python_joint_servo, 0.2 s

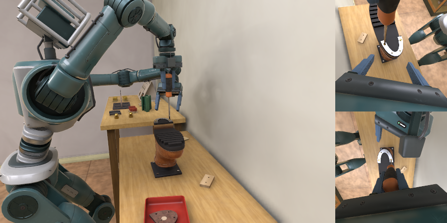R joints 142 19 -128 89 -41 79 139, 454 -98 364, 1 0 -100, 100 -2 1, 27. L joints 87 14 -77 67 -63 92 106, 473 -30 255, -37 -44 -82, -76 64 1, 90. Torso joints 330. Base. Camera 101 -932 469, 37 90 -23, 92 -39 -3
right.servo_j([2.470, 0.325, -2.243, 1.555, -0.715, 1.383, 2.433])
right.gripper.move(0.027)
left.servo_j([1.523, 0.239, -1.346, 1.175, -1.101, 1.598, 1.854])
left.gripper.move(0.090)
torso.move(0.330)
base.move(0.000, 0.000, 0.000)

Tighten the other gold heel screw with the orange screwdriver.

right.servo_j([2.471, 0.328, -2.231, 1.548, -0.717, 1.397, 2.401])
right.gripper.move(0.000)
left.servo_j([1.523, 0.239, -1.346, 1.176, -1.101, 1.598, 1.855])
